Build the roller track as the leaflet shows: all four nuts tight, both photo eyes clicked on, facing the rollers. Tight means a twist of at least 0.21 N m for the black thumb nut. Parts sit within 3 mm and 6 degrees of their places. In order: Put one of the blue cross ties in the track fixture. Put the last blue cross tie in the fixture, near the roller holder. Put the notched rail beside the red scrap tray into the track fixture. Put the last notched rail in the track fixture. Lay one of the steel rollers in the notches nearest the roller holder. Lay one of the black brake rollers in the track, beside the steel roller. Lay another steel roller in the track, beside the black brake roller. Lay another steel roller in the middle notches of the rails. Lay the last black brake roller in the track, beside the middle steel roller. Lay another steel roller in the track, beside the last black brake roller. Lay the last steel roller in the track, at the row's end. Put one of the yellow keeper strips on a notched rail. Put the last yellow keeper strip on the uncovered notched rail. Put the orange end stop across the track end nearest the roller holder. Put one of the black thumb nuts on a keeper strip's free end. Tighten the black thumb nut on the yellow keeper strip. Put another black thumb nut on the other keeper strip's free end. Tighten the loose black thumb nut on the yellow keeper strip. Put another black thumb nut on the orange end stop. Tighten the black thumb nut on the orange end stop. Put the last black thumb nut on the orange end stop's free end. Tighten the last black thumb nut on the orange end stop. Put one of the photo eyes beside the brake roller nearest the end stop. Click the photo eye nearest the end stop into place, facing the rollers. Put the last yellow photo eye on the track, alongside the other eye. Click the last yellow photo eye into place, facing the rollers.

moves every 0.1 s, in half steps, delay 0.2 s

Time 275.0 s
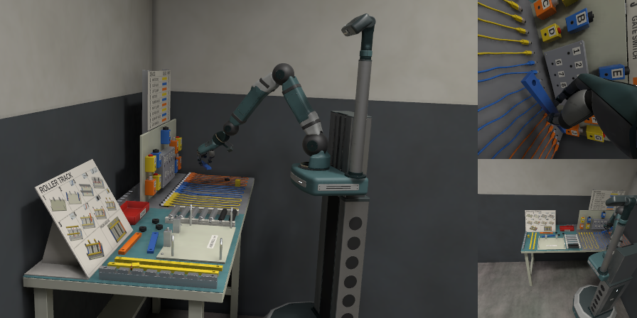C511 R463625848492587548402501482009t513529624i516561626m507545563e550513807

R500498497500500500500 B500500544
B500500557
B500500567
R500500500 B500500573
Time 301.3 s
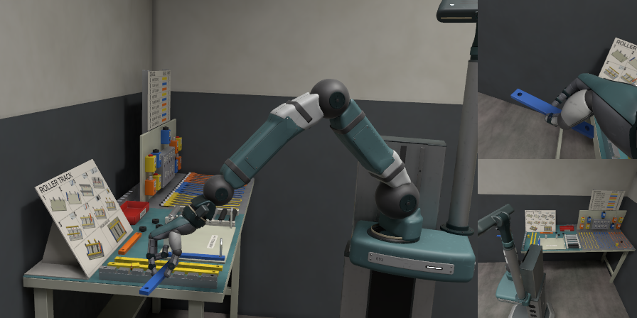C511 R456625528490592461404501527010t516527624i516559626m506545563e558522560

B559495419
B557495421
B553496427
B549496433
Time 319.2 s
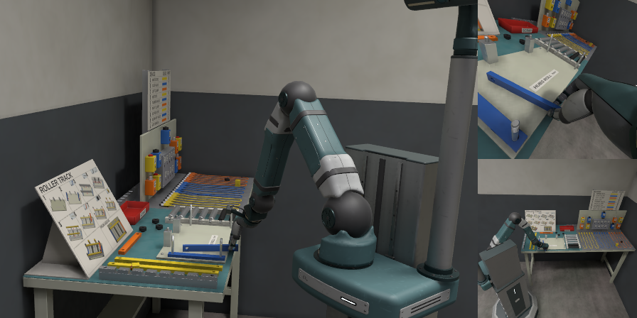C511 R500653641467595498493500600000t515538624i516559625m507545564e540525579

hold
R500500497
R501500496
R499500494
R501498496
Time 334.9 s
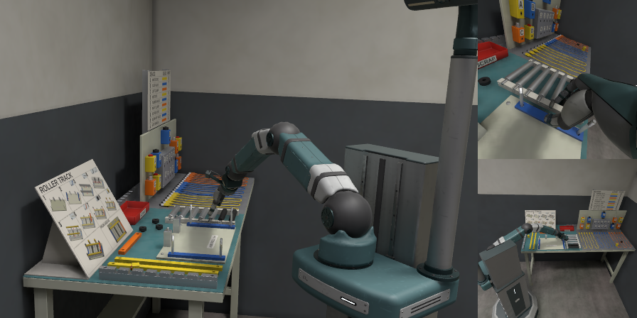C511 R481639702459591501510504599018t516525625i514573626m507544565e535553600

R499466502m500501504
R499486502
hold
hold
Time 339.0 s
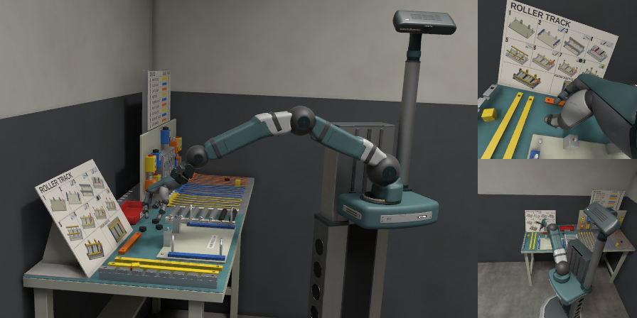C511 R436625633488591461408504538016t515525625i515569626m507544574e553547655

B500499475
R499500504 B500499465
B500499457
B500499450
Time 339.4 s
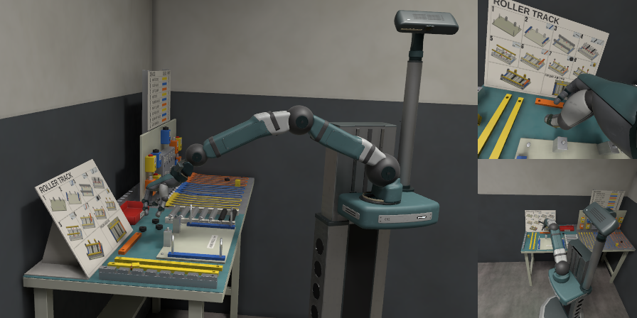C511 R434625642486591462410504543016t515525625i515569626m507544574e552547658

B500499443
R500500500 B500499436
R500500503 B499499430
R500500503 B499499426
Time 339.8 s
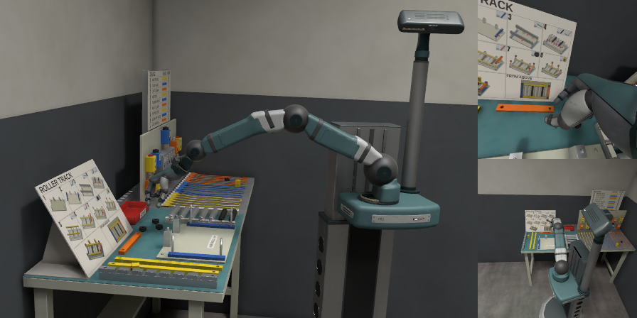C511 R431625671480591464417504556016t515525625i515569626m507544574e550547668

B499499421
B500499418
R500500500 B500499415
R502500501500502500500 B499499413
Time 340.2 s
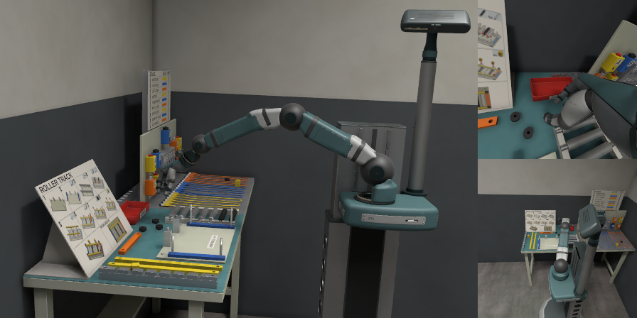C511 R434625712473591470431504572016t515525625i515569626m507544574e550547683

B499499412
B499499411
R500500500500500500500 B499498412
B499498414
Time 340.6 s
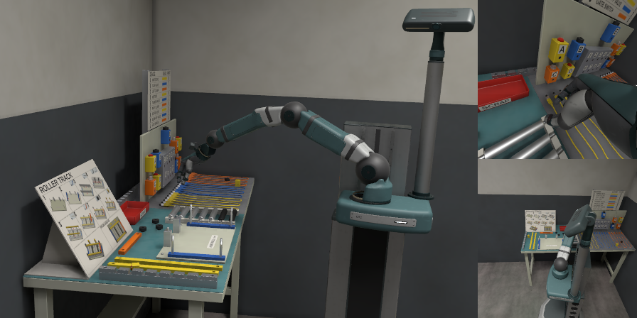C511 R448625758466591477451504587016t515525625i515569626m507544574e553547701

B499498416
B499498420
B499498424
B499498428
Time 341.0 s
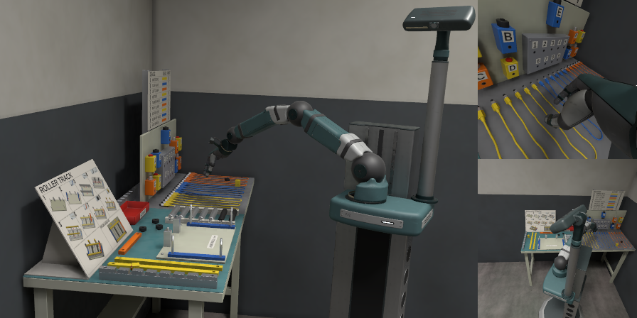C511 R472626797462591486474504596016t515525625i515569626m507544574e561547717

R500498500 B499498433
B499498439
B499498446
R498500499 B499498453
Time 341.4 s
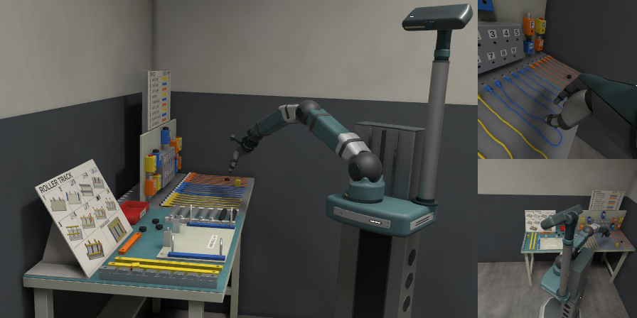C511 R499625825460591494494504600016t515525625i515569626m507544574e570547729

B500498461
B500498469
B500498479
R498500499 B499498486
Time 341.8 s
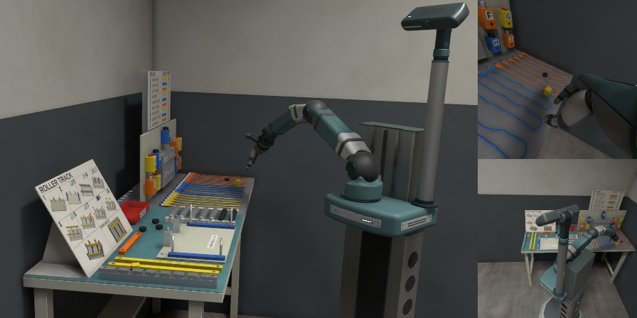C511 R519625839459591499506504600016t515525625i515569626m507544574e577547736

R498500499 B500498493
B506498490
B517498479
R501500498 B529497468
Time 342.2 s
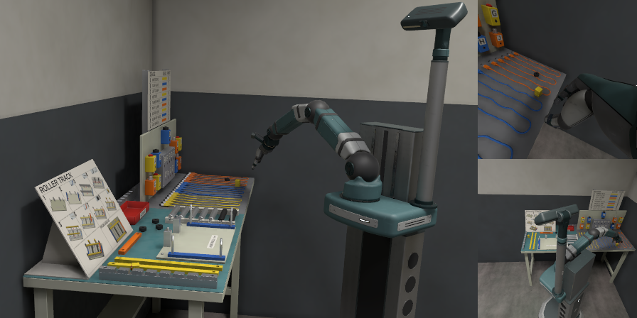C511 R524625843459591500510504599016t515525625i515569626m507544574e580547738

R498500499 B540497463
B548497455
R500500500 B555497447
R503500500 B559497439
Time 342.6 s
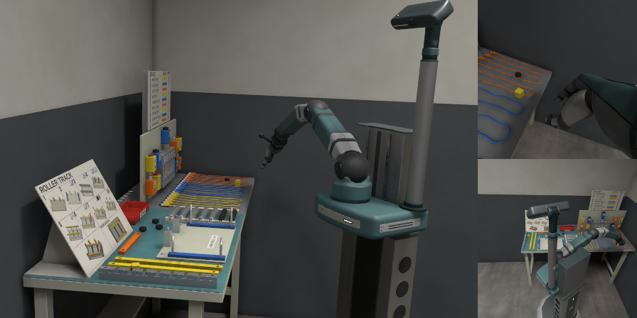C511 R538625848459591506524504597016t515525625i515569626m507544574e579547737

B560497435
B559497435
R502500501 B555498439
B548499447
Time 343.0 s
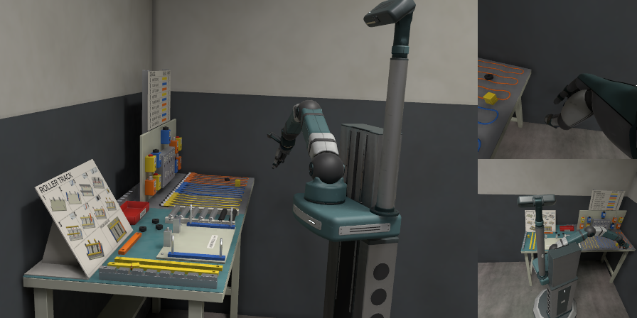C511 R553625850462591514543504590016t515525625i515569626m507544574e571547733

B539500455
B529500467
R500500500 B518501481
R500500500
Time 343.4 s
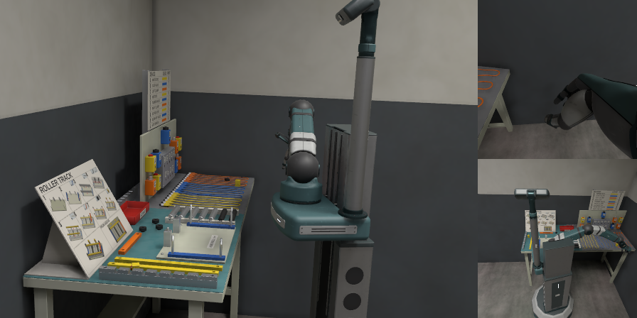C511 R565625850465591520557504582016t515525625i515569626m507544574e564547731

R497500500
hold
hold
hold
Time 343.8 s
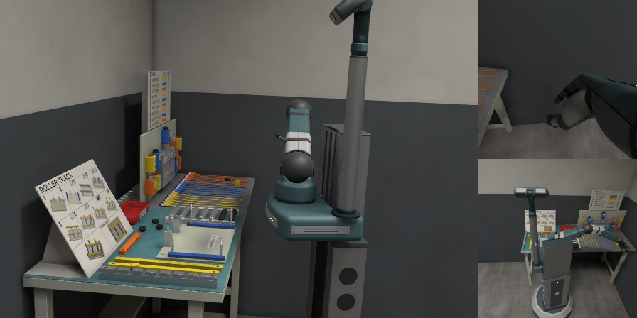C511 R565625850465591521558504581016t515525625i515569626m507544574e561547731

hold
hold
hold
hold
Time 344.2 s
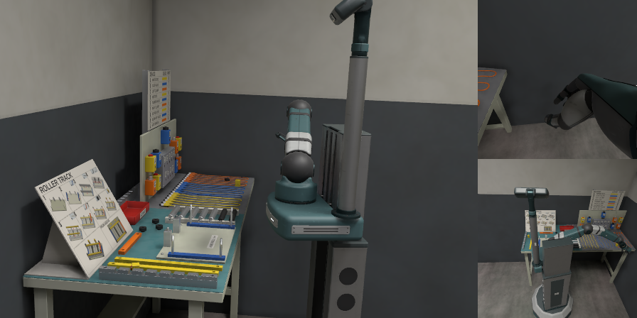C511 R566625850465591521559504581016t515525625i515569626m507544574e561547731

R485500490500496497500t500501500i500498500 B500500500
R466500478499490494500
R442498461499482492500
R422498448499476489500t500501500
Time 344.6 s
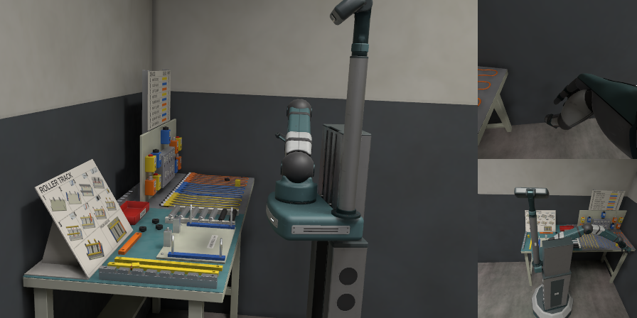C511 R564625849465592520557504582015t515526625i515568626m507544574e561547731

R409498440500472487500
R405498437500470487500
R405498437500470487500
R403498438500468487500
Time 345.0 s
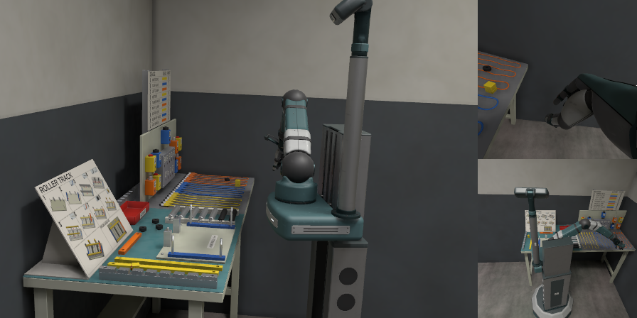C511 R549625838470594515542499591014t515527625i515567626m507544574e555537725

R403500438500468487500
R402500437500468487500
R402498437500468487500
R402498437500466487500
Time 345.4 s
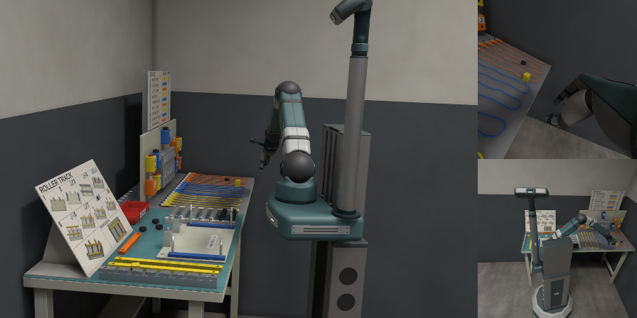C511 R530625825476597510521495598014t515527625i515567626m507544574e548529718

R403500438503466487500
R402500437503466487500
R402498437503466487500
R402498437503464487500
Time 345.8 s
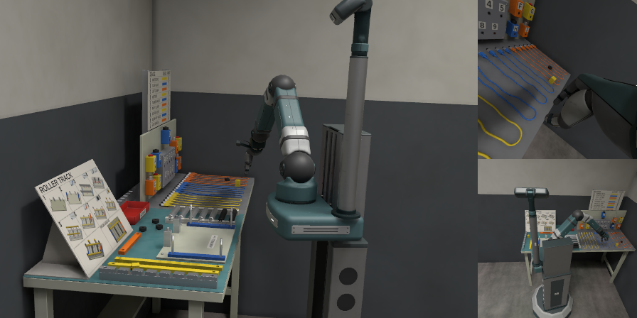C511 R512625812484598507497493600014t515527625i515567626m507544574e541524712

R400500436504464488500
R402500434504464488500
R402500434504464488500
R403498435504464488500
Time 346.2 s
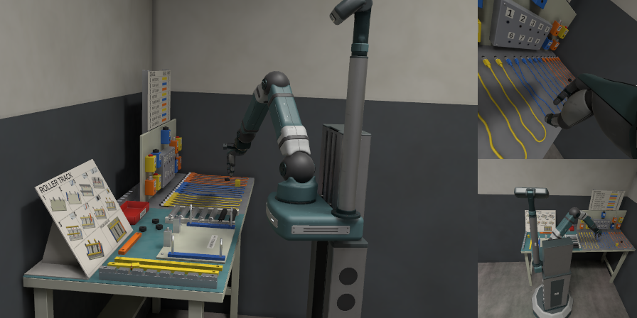C511 R493625799491599507471491595014t515527625i515567626m507544574e535521706

R402500434506464489500
R401500431506464489500
R401500431506462489500
R403500433507462491500
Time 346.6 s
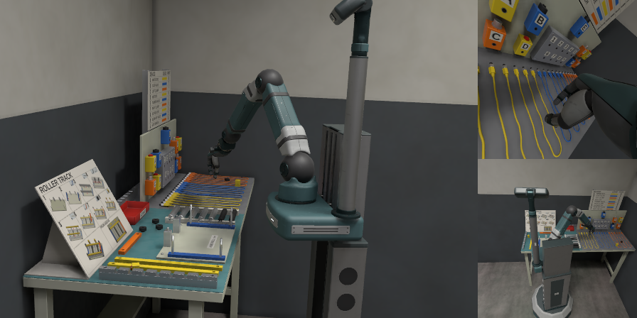C511 R475625786498600509447491584014t515527625i515567626m507544574e529519701

R403500433507462491500
R404500431507462491500
R404500431507464491500
R404500431509464492500
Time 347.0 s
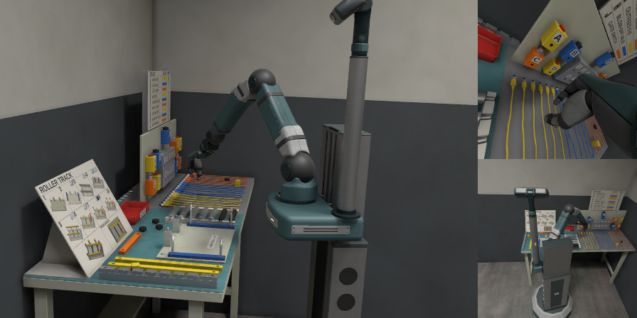C511 R456625773503599515426492567014t515527625i515567626m507544574e522519696

R404500431509464492500
R404500431511464493500
R405500429511464493500
R405500429511464493500
